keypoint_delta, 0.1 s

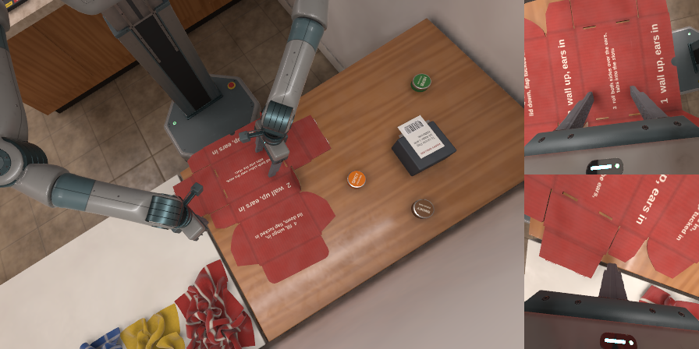R -331 887 96, 0 100 0, 69 0 -72, 0. L -133 904 298, -26 96 -13, -44 0 90, 87. Base. Camera 922, -15 95 27, 99 16 0

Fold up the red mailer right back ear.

R501501499499500500499500500 L500512501498500505502502496 B500500500
